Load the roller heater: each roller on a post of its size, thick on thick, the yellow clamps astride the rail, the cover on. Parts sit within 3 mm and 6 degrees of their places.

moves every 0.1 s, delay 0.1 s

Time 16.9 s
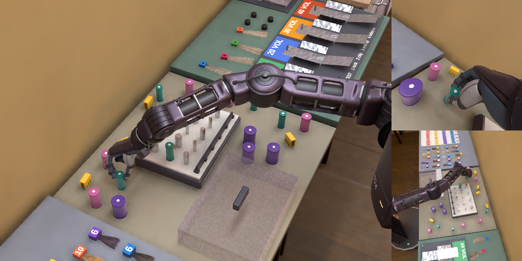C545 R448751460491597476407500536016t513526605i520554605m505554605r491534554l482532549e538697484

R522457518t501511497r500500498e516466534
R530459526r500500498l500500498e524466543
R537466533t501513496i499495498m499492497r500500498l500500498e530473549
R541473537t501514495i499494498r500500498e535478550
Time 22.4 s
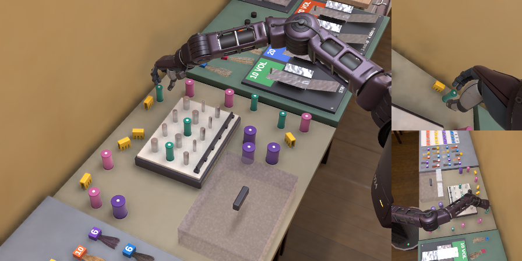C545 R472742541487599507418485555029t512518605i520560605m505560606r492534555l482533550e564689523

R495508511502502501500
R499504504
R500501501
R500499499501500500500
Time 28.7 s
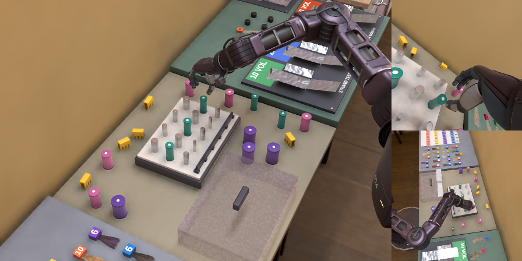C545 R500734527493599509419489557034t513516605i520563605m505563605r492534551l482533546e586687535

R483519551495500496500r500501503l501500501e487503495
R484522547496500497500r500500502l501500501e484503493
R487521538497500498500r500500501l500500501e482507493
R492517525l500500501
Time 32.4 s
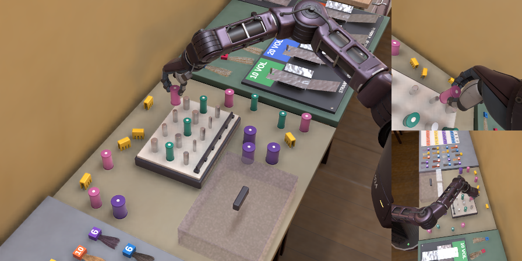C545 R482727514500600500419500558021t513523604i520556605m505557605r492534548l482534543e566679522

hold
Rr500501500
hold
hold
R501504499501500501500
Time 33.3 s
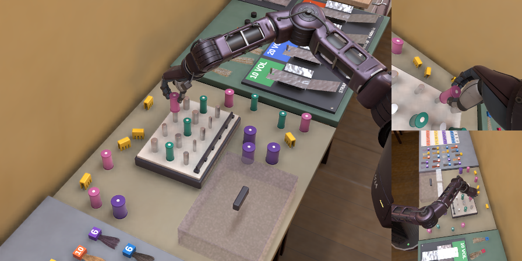C545 R482732512499600502419498559021t513523604i520556605m505557605r491536547l482535543e565680522

R501521499
R501522500
R501520499e498506500
R501512499
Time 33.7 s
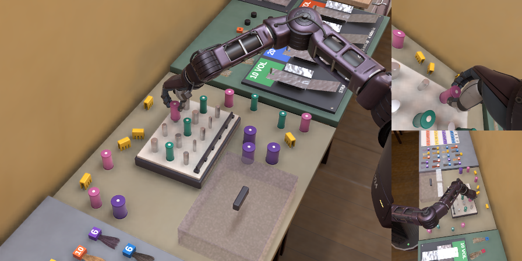C545 R482740512499600502419498559021t513522604i520556605m505557605r491536547l482535543e564683522

R501504499
hold
hold
R501500499t500507499i499496499m500496499
Rt501500500i500499500m500499500
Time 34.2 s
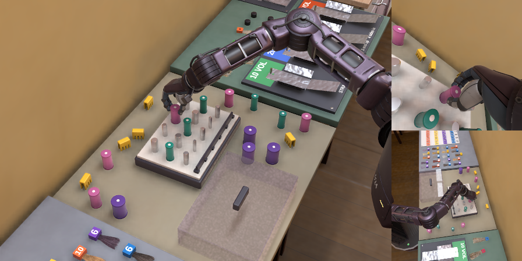C545 R482742512499600502419498559021t513522604i520556605m505557605r491536547l482535543e564684522

Rt500498500i500502500m500502500
R500497499t500496500i500504500m500504500
R500490498i500504500m500504500
R499482498t500497500i500503500
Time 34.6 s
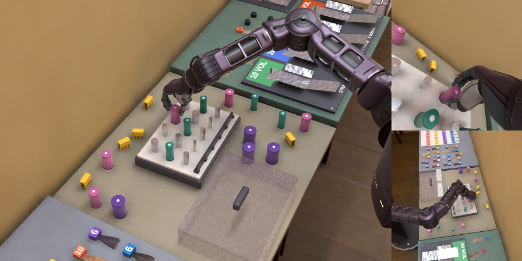C545 R482742512499600502419499559028t513519605i520559605m505560605r491536547l482535543e564684522

R491481494499503503500r500498502l500499501
R480484490498506505500t500502500i500499500m500499500r500498509l501498507
R465495483497510508500t500507499i499497499m500497499r500499508
R455505478496514511500t500503500i500497500m500497500r500500506e465507465
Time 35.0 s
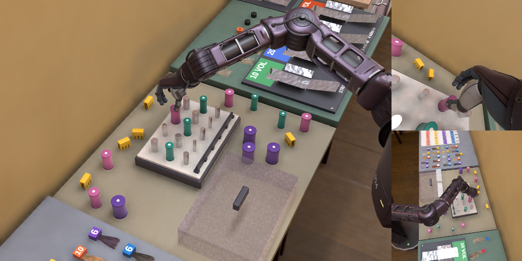C545 R477736510495600500422496563030t513518605i520561605m505561605r491533552l482533547e562682520

R449514475496516513500t500505499i500498500m500498499r500500501
R448517474497516514500t500499500m500499500r500500501l500500501
R453520477497515513500
R461520480498513511500
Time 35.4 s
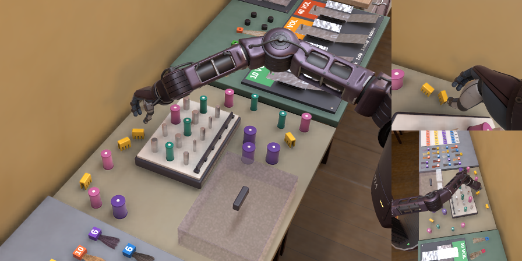C545 R457741501480598497437489577023t513522604i520558605m505558605r491534555l482533550e548687504

R474516487499509508500
R486512492500505505500
R495506496
hold
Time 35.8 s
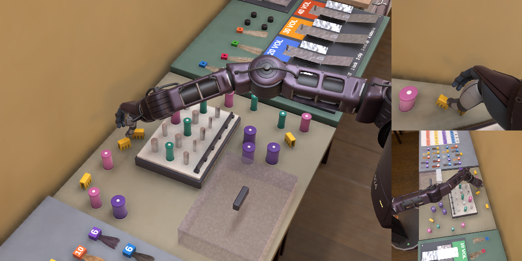C545 R448747497471596498447486584024t513521604i520558605m505558605r491534556l482533550e540696490

hold
hold
R501504500
R500510500500501501500
R500517500
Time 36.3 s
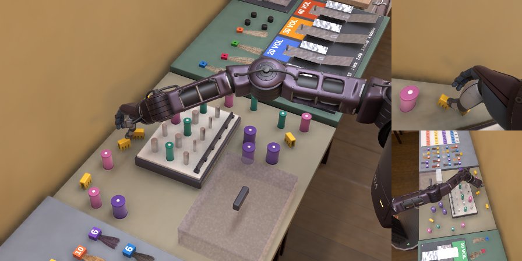C545 R448748496471596498447485584024t513521604i520558605m505558605r491534556l482533550e540697489

R501520499
R501518499
R501515499t500504500i500496500m500496500
R501509499
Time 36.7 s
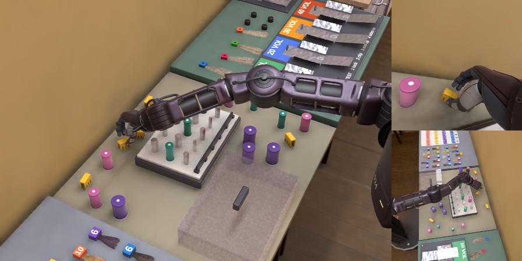C545 R447755497470595499448485584024t513521604i520558605m505558605r491534556l482533550e539702487

R501505499t500504500i500495500m500496500
R501501499t500503500i500495500m500496500
Rt500503500i500495500m500496500
Rt500503500i500495500m500496500
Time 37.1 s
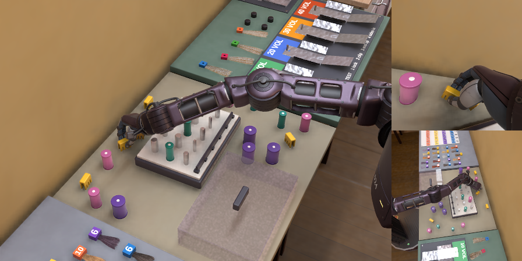C545 R447758496470595499448485584014t513525604i520552605m505553605r491534556l482533550e539704487

Rt499500500i500499500m500499500
Rt500505499i499498499m500498499r500500499l500500499
R501495499t501511497i499496498m500496498r500500497l500500498
R502486499t501514496i499494498m499495498l501500498
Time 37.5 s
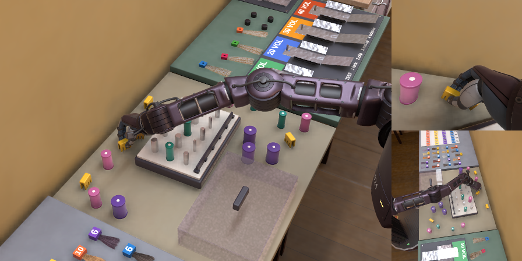C545 R447758496470595499448485584013t513525605i520551605m506551605r491534555l482533550e539704487

R506473500500499501500i499494498m499495498l501500498
R514461501500497501500t501513496i499493498m499494498r500500498l501501498e511465528
R526455503499494501500r500500498e521456542
R539456504499492502500r500500498l500500498
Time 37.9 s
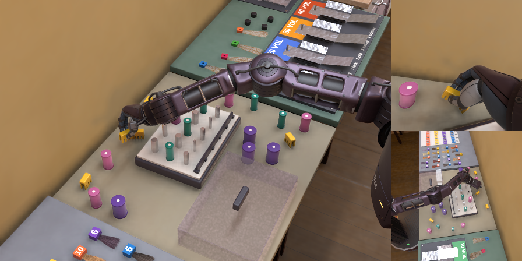C545 R450747497469595498446484583011t513527604i520550605m505551605r491534552l483533547e541697492

R550463504498489502500r500500498l500500498
R557472505497488502500
R561480505497487502500r500500498l500500498e555487556
R563487505497486503500e558496551
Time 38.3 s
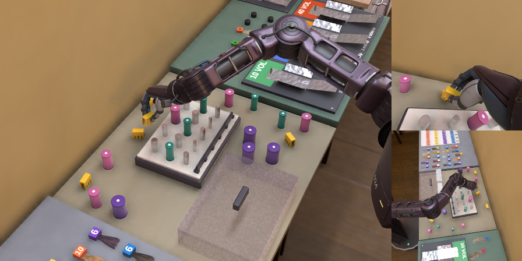C545 R469734499467594491436484575011t513527604i520550605m505551605r492534550l482534545e555683513

R564491504497486502500e560504546
R565495504496486502500r500501498l500501499e564513542
R564498505496486502500e567520537
R563503506497485502500
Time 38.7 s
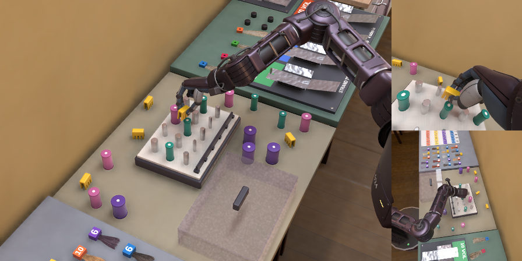C545 R492731500465592481424484563011t513527604i520550605m505551605r492534548l482534543e578684531

R557509505497487501500
R548516503497489501500
R533518502498492501500
R518517501
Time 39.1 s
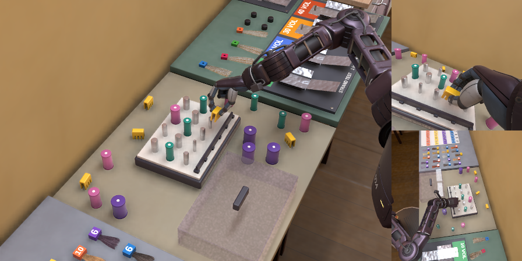C545 R513735502467590472416485551011t513527604i520550605m505551605r492535547l482534543e601695540

R507512500500498499500
R502507499
hold
hold
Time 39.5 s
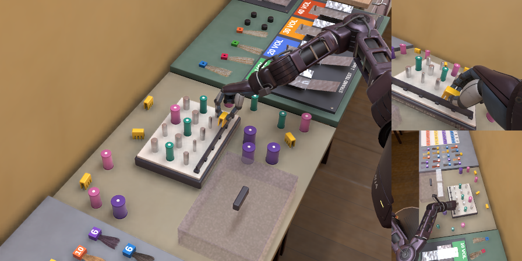C545 R516739502468590471414485549011t513527604i520550605m505551605r492535547l482534543e607699541

hold
hold
hold
R499500499
R498500499
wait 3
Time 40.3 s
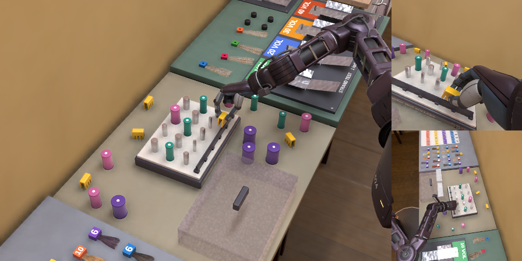C545 R515739503468590471414485549011t513527604i520550605m505551605r492535547l482534543e606699541

R501504499
R501510499500501499500
R501516498
R500518499
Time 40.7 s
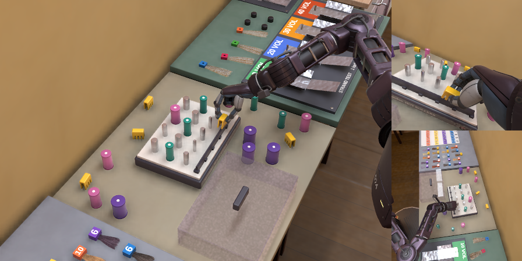C545 R516741503468590471414486549011t513527604i520550605m505551605r492535547l482534543e606699541

R500513500
R501507501501500499500
R500503499504500498500
R499502497507500497500
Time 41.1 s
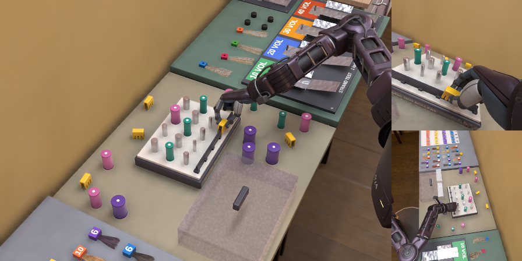C545 R516746503469591472414486549011t513527604i520550605m505551605r492535547l482534543e605699541

R498502495509500496500
R498501495509500496500
R499501496507500497500
R500500498
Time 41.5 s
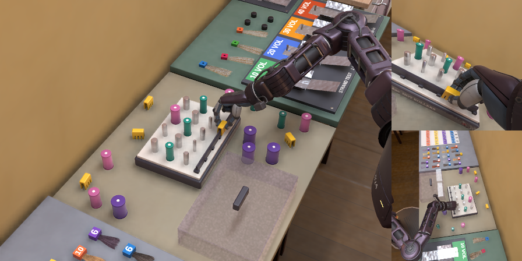C545 R515747502474595483413485548011t513527604i520550605m505551605r492535547l482534543e599697540

hold
hold
hold
R500500499t502510497i499494498m500495498r500501500
R499500498501500500500t501503499i499498499m500498499
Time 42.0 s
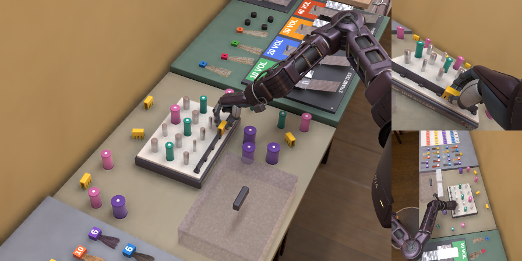C545 R515747502474595484413485548011t513526604i520550605m505551605r492535547l482534543e599697540

Rt500499500i500501500m500501500r500499500
R500497499t500497500i500504500m500504500r500499500
R500490499t500497500m500504500
R499482500i500503500
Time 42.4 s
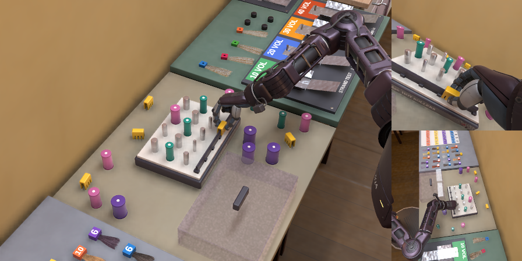C545 R515746502474595484413484548016t513524605i520553605m505553605r492534548l482534543e599696540

R495476503t500499500i500503500m500502500r500500502l500500501
R488473508i500502500r500500503l500499503
R475478518501500501500
R462486526r500500505l501499504
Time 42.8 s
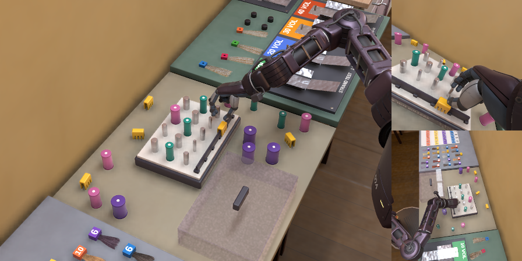C545 R512738504474595484413484547021t513522604i520556605m505556605r492534550l482534545e599695540

R454496532501500502500
R451502534501500502500r500500504l500500503
R451506535501500503500
R451508535501499503500
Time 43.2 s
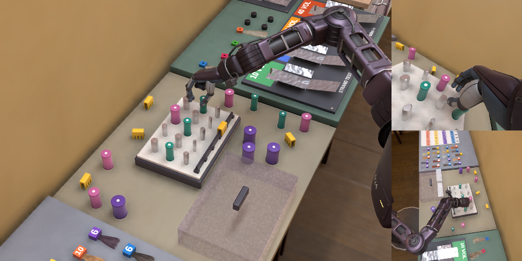C545 R495736516473595485413482547021t513522605i520556605m505556605r492534555l482533549e591692538

R452510535501499503500
R453512535502500503500l501500501
R453515534
R454517533502500502500
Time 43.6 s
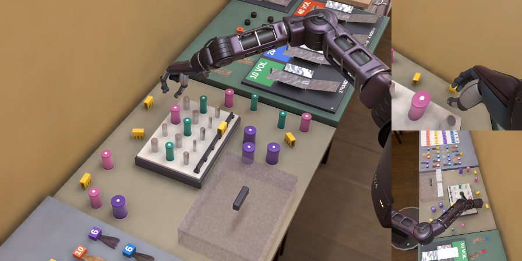C545 R477740530470594486414480546021t513522605i520556605m505556605r492534555l482533550e578691533

R460520528501500502500
R469522522501500503500
R482520514
R492516507
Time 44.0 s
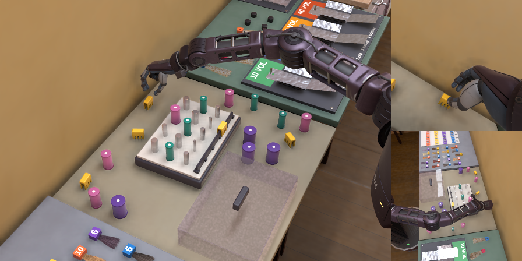C545 R462749540468594486414477545021t513522605i520556605m505556605r492534555l482533550e560701521

R498508502
hold
hold
hold
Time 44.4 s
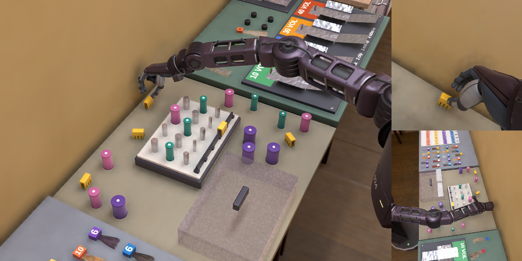C545 R461751541467594487414477546021t513522605i520556605m505556605r492534555l482533550e559703519

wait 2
R502499498
hold
R502498498
hold
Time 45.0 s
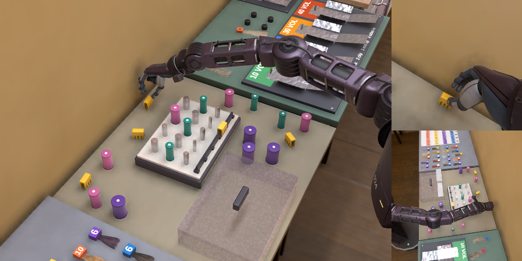C545 R461751541468594487414477545021t513522605i520556605m505556605r492534555l482533550e559703520

hold
hold
R501504499
R502510500
R501515499
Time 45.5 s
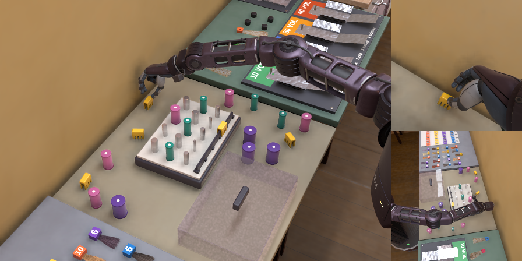C545 R461751541467594487414477546021t513522605i520556605m505556605r492534555l482533550e559703520

R501516499t500505500i500495500m500495500
R501511498
R502506499501501500500t500505500i500495500m500495500
Rt499500500i500496500m501500500
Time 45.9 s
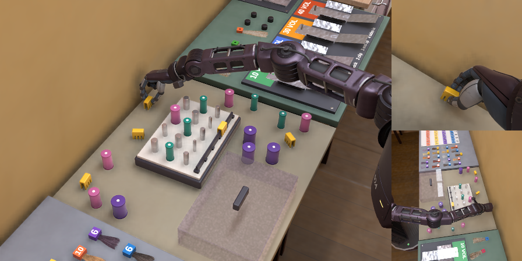C545 R461757541467594487414477546014t513526605i520552606m505552605r492534555l482533550e558707519

Rt500505499i499497499m500498499
Rt501510497i498495498m500495498r500500498l500500498
Rt502514495i498494497m500493497
Ri499494498r500500497l500500498
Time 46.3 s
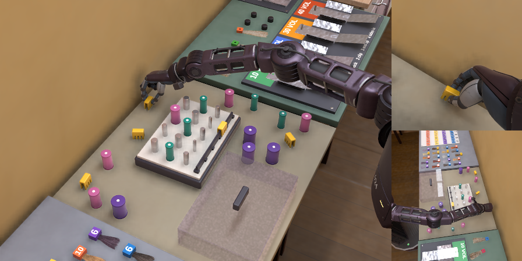C545 R461758541467594488414476546012t513526605i520551605m505552605r492534555l482533550e559706519

R501496499t501513496i499493498m499493497l500500498
R501488498r500500498
R503475496r500500498l501500498
R507463492
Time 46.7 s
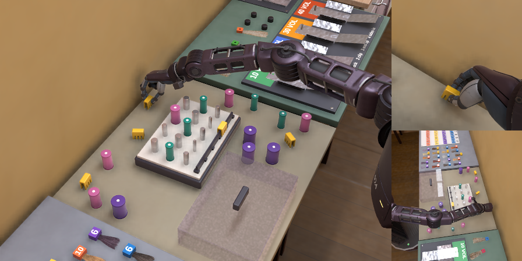C545 R461755541468594488414476546011t513527604i520551605m505551605r492534552l482533547e559704520

R514456486499500501500r500500498l500500498e522464518
R522455479498500501500e529462521
R530460472497500501500r500500498l500500498
R535468466497500501500
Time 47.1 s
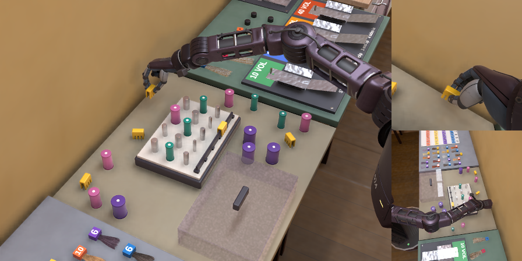C545 R467740535466593487415476546011t513527604i520551605m505551605r492534550l482533545e569691527

R539476462497500501500
R541483460497500501500r500501499l500501499
R541489459496500501500
R541493458496500501500
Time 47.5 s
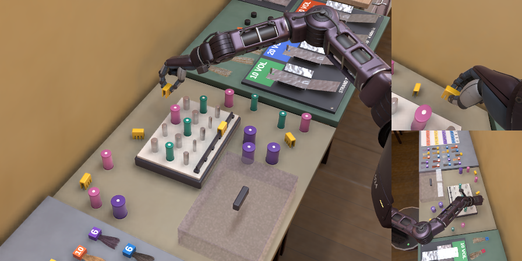C545 R481731522465592483416476548011t513527604i520551605m505551605r492534548l482534543e583689535

R542497457496500501500
R542499458496500501500t500513496m500494498r499501499l500501500
R542503459e520505507
R541507459497500500500
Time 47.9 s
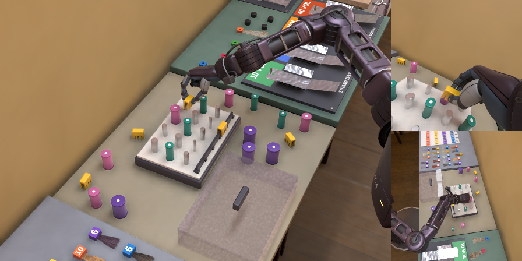C545 R495730508463591480416476549011t513527604i520551605m505551605r492535548l482535543e590691538

R536512463497500500500
R529519471497500500500
R519520481
R510517490
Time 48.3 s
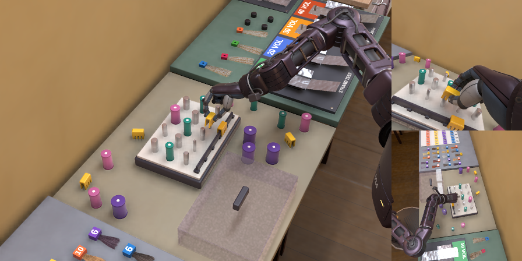C545 R509735494461589476417477551011t512527604i520551605m505551605r491536547l482535543e595694539

R504511495
hold
hold
hold
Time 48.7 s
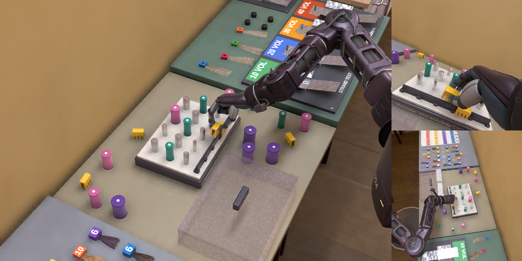C545 R511739492462589476416478550011t512527604i520551605m505551605r491536547l482535543e594695539

hold
hold
hold
R499500500
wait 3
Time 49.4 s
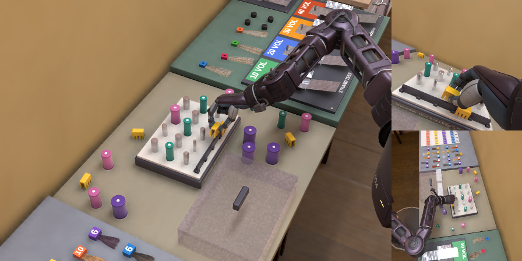C545 R511739492462589476416478550011t512527604i520551605m505551605r491536547l482535543e594695539

R500505499499499499500
R501510498498499498500
R501516499498499498500
R501517499
R500514500
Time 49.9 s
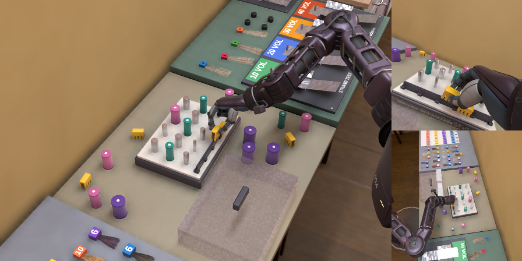C545 R511743492464590474415481550011t512527604i520551605m505551605r491536547l482535543e594696539

R501507500501500500500
R500502499504500498500
R500501497507500496500
R499502496510500495500
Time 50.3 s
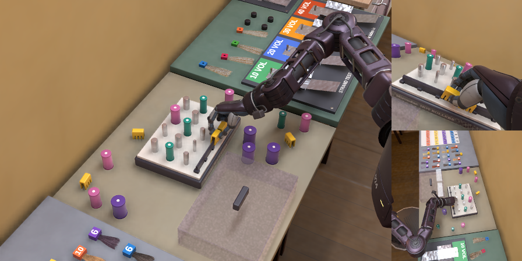C545 R511746492465590475415481549011t512527604i520551605m505551605r491536547l482535543e593696539

R498502496510500496500e483491494
R499501497
R500499498503500499500
hold
